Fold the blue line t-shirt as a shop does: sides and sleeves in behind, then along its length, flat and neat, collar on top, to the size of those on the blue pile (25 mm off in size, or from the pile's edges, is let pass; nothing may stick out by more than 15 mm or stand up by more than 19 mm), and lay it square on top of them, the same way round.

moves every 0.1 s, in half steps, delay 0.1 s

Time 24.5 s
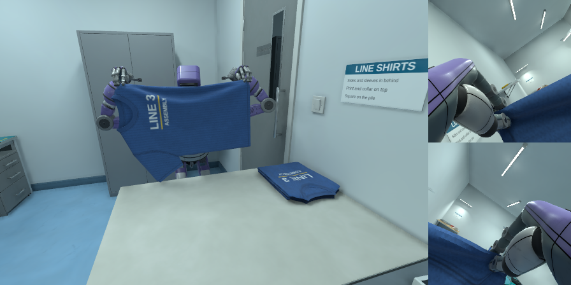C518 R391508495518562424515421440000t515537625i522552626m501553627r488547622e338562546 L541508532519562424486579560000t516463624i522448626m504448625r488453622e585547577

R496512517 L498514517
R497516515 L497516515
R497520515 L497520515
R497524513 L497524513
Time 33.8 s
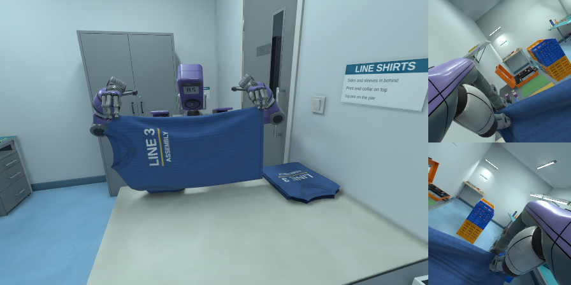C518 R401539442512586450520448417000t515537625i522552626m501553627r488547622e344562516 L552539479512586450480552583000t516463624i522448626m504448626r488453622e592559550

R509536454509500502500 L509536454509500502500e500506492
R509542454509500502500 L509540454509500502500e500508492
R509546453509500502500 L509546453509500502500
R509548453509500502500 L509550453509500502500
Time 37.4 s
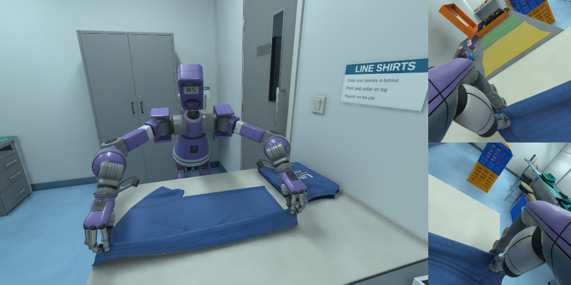C518 R417620364501598479506479402000t514537625i522552626m501552626r488547622e385580467 L567620401506598480472520594000t516463624i522448626m504448626r488453622e574585507

R503516481500502500500 L503516481
R504514483 L502514483500498498500
R504514485500502500500 L503512485
R503512485 L503512485
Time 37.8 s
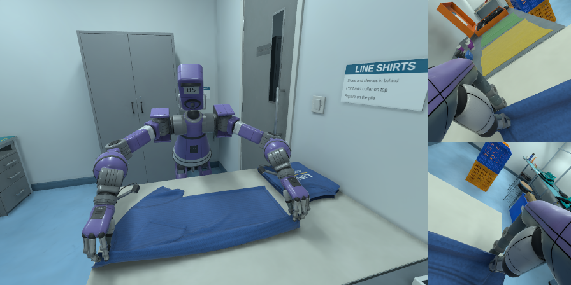C518 R417623361501598479505479402000t514537625i522552626m501552626r488547622e389581465 L568623397506598480471521594000t516463624i522448626m504448626r488453622e572586504

R503510485500502502500 L505512486
R503508487 L503510487
R502508489500502500500 L502508489
R501506494 L501504494
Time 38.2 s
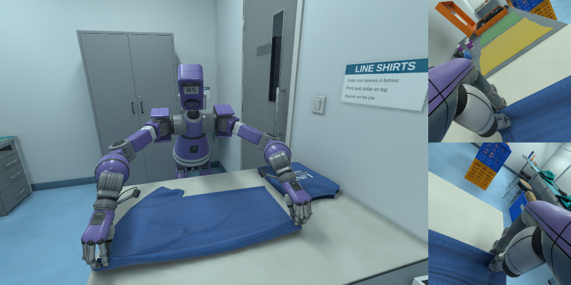C518 R418626357501598480504480402000t514537625i522552626m501552626r488547622e395581463 L568626394506598480471521593000t516462624i522448626m504448626r488453622e569587501

hold
hold
hold
hold
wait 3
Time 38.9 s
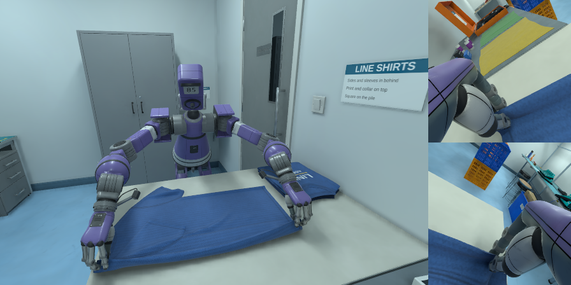C518 R418626357501598479503479402000t514537625i522552626m501552626r488547622e395581463 L568626394507598480471521593000t516462624i522448626m504448626r488453622e568587501

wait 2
R500502498 L501502496500500502500
R501502496 L503504489502502501500
R502504493 L503504485504502501500
R501506494 L504504485504502501500
R501508494 L502506483504504501500
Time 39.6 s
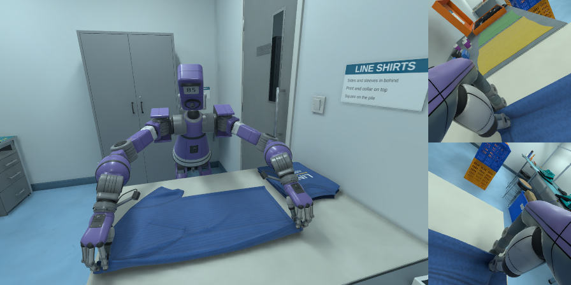C518 R418627356501598479503479402000t514537625i522552626m501552626r488547622e397581462 L569627392505598482472519594000t516462624i522448626m504448626r488453622e565586498

R501508494 L504506483
R501506494 L504506483504502501500
R501506494 L504508485504502501500
R501508494 L503508487
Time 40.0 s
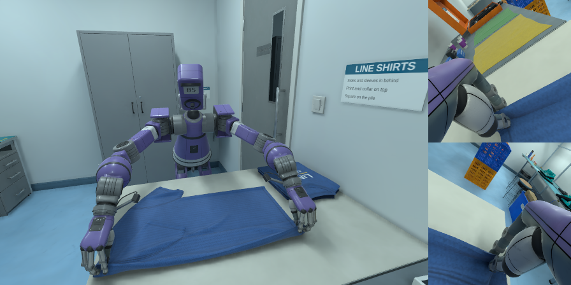C518 R418628355501598479503479402000t514537625i522552626m501552626r488547622e399582461 L569628389504599485474516595000t516462624i522448626m504448626r488453622e562585494

R501508496 L501508487502500500500
R501508496 L502506489502500501500
R499508496 L502506491502500501500
R501506498 L502506493502500500500
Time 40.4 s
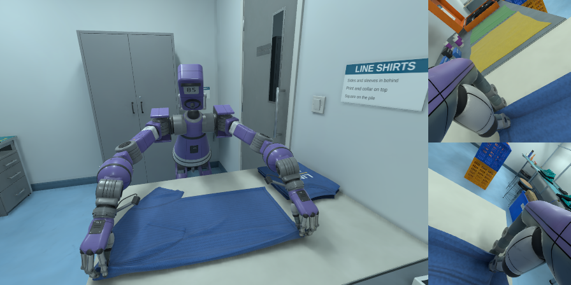C518 R418630354501598479503479402000t514537625i522552626m501552626r488547622e403582461 L570630386503599487474514596000t516462624i522448626m504448626r488453622e556584490

R501504498 L501506494502500500500
hold
hold
R500500500
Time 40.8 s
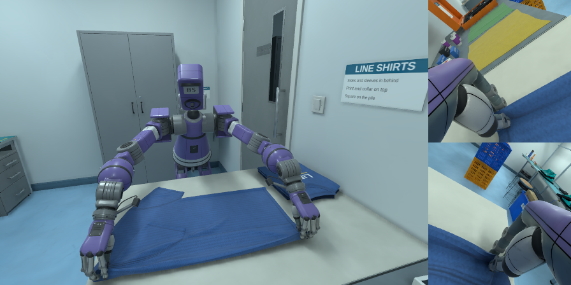C518 R419631354501598479503479402000t514537625i522552626m501552626r488547622e404582460 L570631385503599488474513596000t516462624i522448626m504448626r488453622e553583488

hold
Rt506542478i496475487
Rt504529486i498485493m503494495r499507501 Lt502475489i498513494m501504497r499493501
Rt501502497i499506499m503510499r499517501 L501500498t500499498i499493500m500489500r499484501
Rt500484499i499521499m502520499r499525500 Lt499517500i499478500m500482500r499475500
Rt500478500i498521500m501516499r500518499 Lt499522500i499479499m500484499r500481500
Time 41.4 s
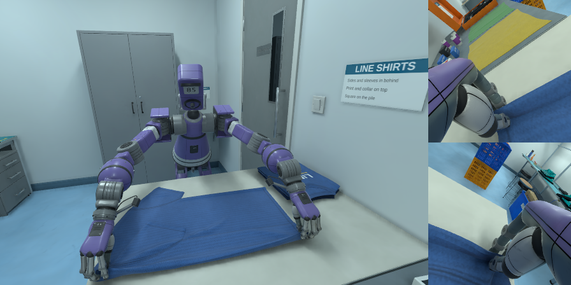C518 R419631354501598479503479402007t515537624i522558625m503561625r487562623e404582460 L570631385503599488474512596008t516463623i521442626m504439625r487439623e553583488

Rt500478500i498521499m501516500r501509499 Lt499522501i499480499m500484500r501490499
Rt500490500i499508500m501507500r501507499 Lt500509500i500492499m500492500r501494499
Rt500498500 Li500498500
Rt500501500r500504500 Lt500498500
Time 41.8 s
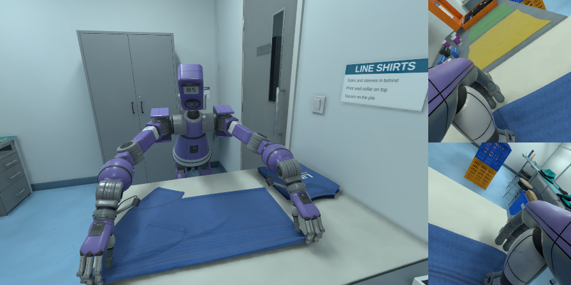C518 R419631354501598479503479402044t515517624i521576625m504575625r487573622e404582460 L570631385503599488474513596044t515483624i521424625m504425625r487427622e553583488

Rt500502500
Ri500499500 Lr500499500
R500500498
hold
hold
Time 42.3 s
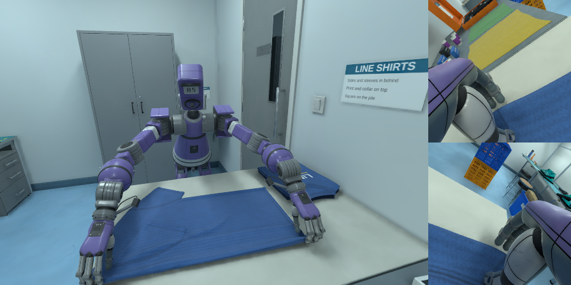C518 R419631353501598479503479402042t515519624i521575626m504575625r487576622e404582460 L570631385503599488474513596041t515481624i521425625m504425625r487424622e553583488

R500498500 L501498498
hold
R500498500 L500498498
R500498500 L500498500
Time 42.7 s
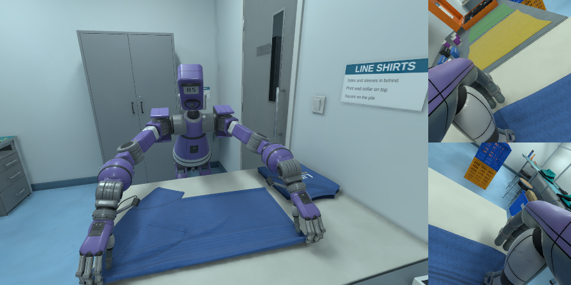C518 R419630353501598479503479402042t515519624i521575626m504575625r487576622e404582460 L570630384503599488474513596041t515481624i521425625m504425625r487424622e552582487

R500496500 L500496500
R500496500 L502496500
R500496500 L501496498
R500496500 L500496498
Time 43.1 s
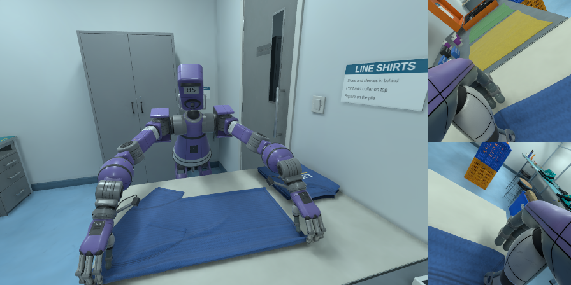C518 R419630353501598479503479402042t515519624i521575626m504575625r487576622e404582460 L570630384503599488474512596041t515481624i521425625m504425625r487424622e552582487

R500496500 L498496500
R500494500 L500494500
R500488500 L500490500
R500484500 L500482500
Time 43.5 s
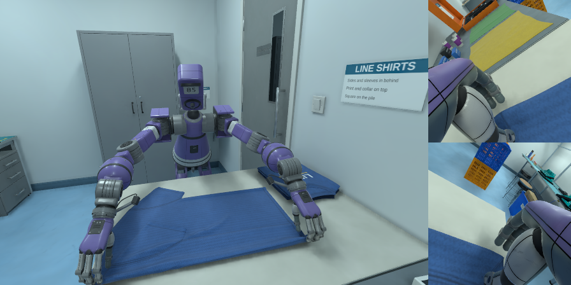C518 R419628353501598479503479402042t515519624i521575626m504575625r487576622e404581460 L570628384503599488474513596041t515481624i521425625m504425625r487424622e552581487

R498482500 L500478502
R500476502 L500476502
R501472504 L499474502
R501470504 L499470504
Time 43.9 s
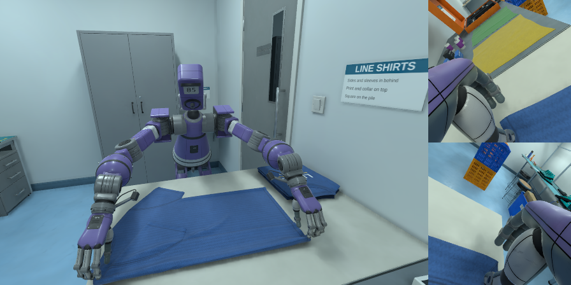C518 R419623354501598479503479402042t515519624i521575626m504575625r487576622e402579460 L570623384503599488474513596041t515481624i521425625m504425625r487424622e554580488

R499468504 L499468504
R499466506502498500500 L499466506502500501500
R498462511504498501500 L498462509
R497460523506494501500 L497460519504502501500e526480514
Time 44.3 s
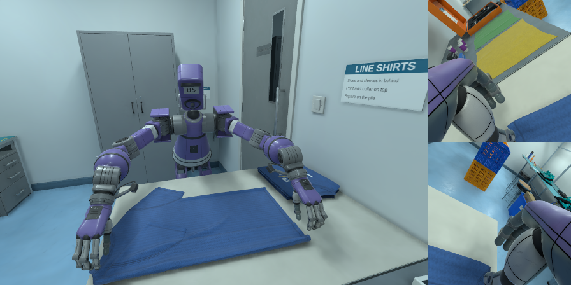C518 R419616355501598481504481402042t515519624i521575626m504575625r487576622e399576461 L570616386503599489474512596041t515481624i521425625m504425625r487424622e556577489

R499460537508492500500 L495460530504502501500
R498458552508492500500 L493458537504502501500
R500458560508492500500 L492460541506504501500
R499462562508494500500 L492462545
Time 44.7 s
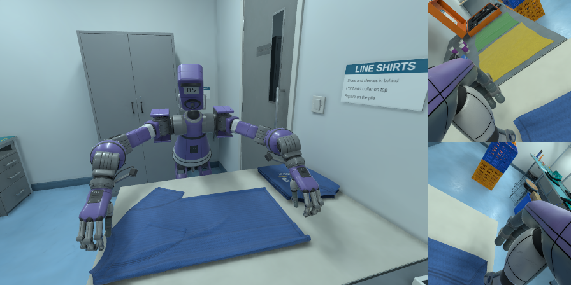C518 R418607365501599486510486401041t515519624i521575626m504575625r487576622e387573465 L568607393502600492476508597041t515481624i521425625m504425625r487424622e564574494

R498464560508494500500 L492464543505502503500
R500466558508494500500 L491468539
R500472549506494501500 L492472533502502501500
R500486527 L497484519
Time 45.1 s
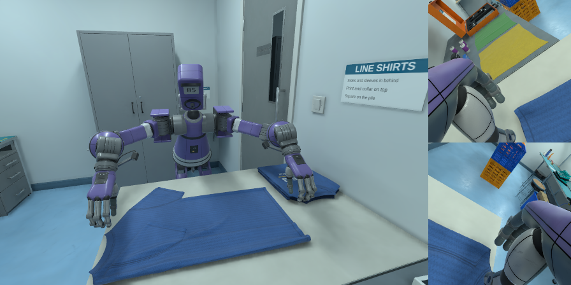C518 R418600377501600490514490401041t515519624i521575626m504575625r487576622e378571470 L567600402502600494477506597041t515481624i521425625m504425625r487424622e571573500

R500496508 L499494506
L500500500502500501500
hold
hold
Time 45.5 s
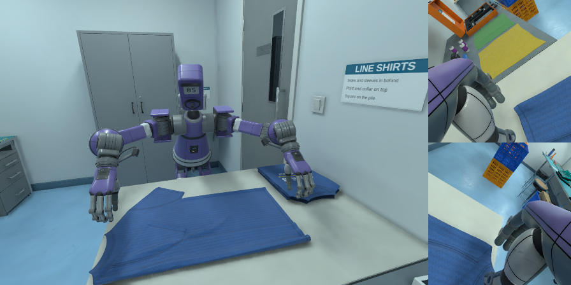C518 R418600379501600491514491401041t515519624i521575626m504575625r487576622e377570470 L567600403501600495477505597041t515481624i521425625m504425625r487424622e571573500

B499500500
B492500500
B478500500
B463500500
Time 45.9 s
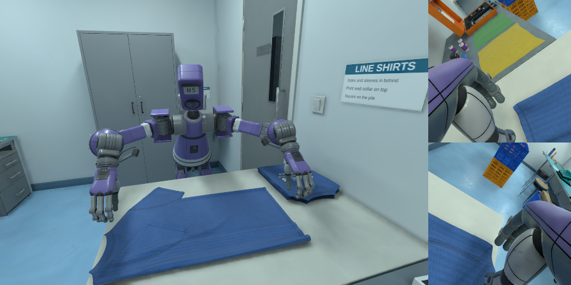C518 R418600381501600492514492401041t515519624i521575626m504575625r487576622e376570474 L566600405501600496477504597041t515481624i521425625m504425625r487424622e570573504

B450500500
B443500500
B440500500
B442500500
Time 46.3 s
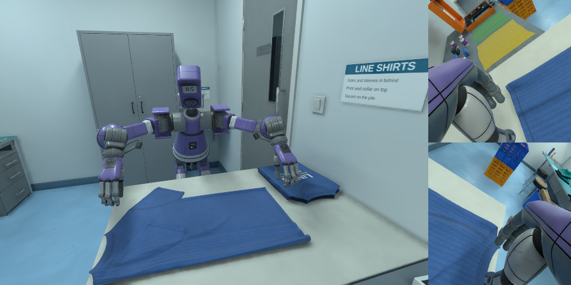C518 R414599402501600491514491401041t515519624i521575626m504575625r487576622e373570490 L562599426501600495477505597041t515481624i521425625m504425625r487424622e567573520

B448500500
B461500500
B475500500
B489500500
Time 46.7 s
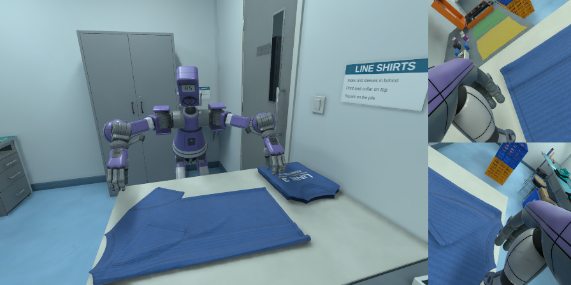C518 R409599423501600491514491401041t515519624i521575626m504575625r487576622e368570514 L558599447501600495477505597041t515481624i521425625m504425625r487424622e562573544

hold
hold
hold
hold
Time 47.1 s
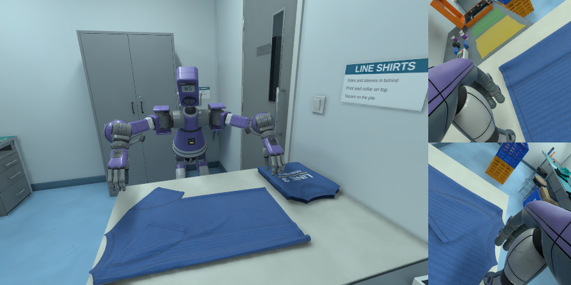C518 R409600422501600491514491401041t515519624i521575626m504575625r487576622e368570514 L558600446501600495477505597041t515481624i521425625m504425625r487424622e562573544

hold
hold
hold
R505506513 L499506504
R511512528502500500500 L497512511
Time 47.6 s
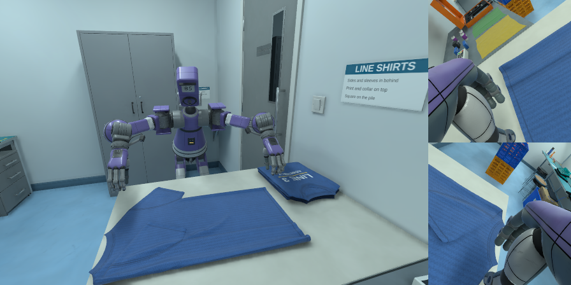C518 R409600423501600491514491401041t515519624i521575626m504575625r487576622e368571515 L558600447501600495477505597041t515481624i521425625m504425625r487424622e562573545

R514520540 L497518515
R517520543502498500500 L498522517502502500500
R518522549502498501500 L497524519
R519526553504498501500 L495524520502502501500
